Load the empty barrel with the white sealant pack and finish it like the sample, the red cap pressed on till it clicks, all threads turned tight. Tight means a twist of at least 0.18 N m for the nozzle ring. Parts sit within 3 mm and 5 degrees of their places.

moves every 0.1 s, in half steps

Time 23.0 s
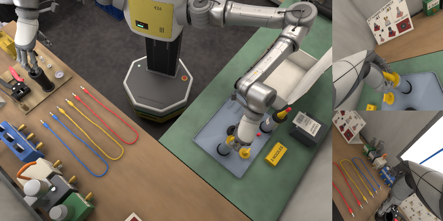C565 R389673381500600500471500404104t509490633i525612635m507613635r489613631e342664459 L576717316500600502527498596022t515472634i526435636m507433636r488453560e629652415

L501446503500498500500t500503500i500497500m500497500
L502426508500490500500t499507500i500492500m500492500r500501503
L507422516500480500500t499508500i500488500m500489500r501503507
L522440538500466500500t499509500i500487500m500488500r501503507
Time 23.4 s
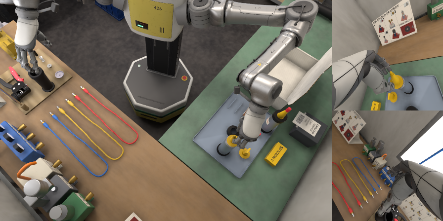C565 R389673381500600500471500404104t509490633i525612635m507613635r489613631e342664459 L576704318499600502519499598036t514478634i526426636m507425636r489455564e629651418

L537462557501454498500t498510500i500488500m500489500r500502506
L543488567501450498500t498510500i499489500m500489500r500500504
L541506566501448498500t498511500i499489500m500490500r500500503
L535534556501448498500t498511500i500489500m500490500
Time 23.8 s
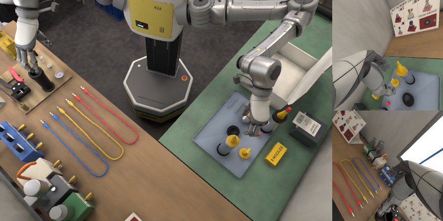C565 R389673381500600500471500404104t509490633i525612635m507613635r489613631e342664459 L583700328499600501490499599060t512489634i526413636m507412636r489456570e633651429

L527556545501446498500i500492500m500492500e506510510
L522576535501444498500t500503500
L515586527501440498500
L510594519501438498500t500498500
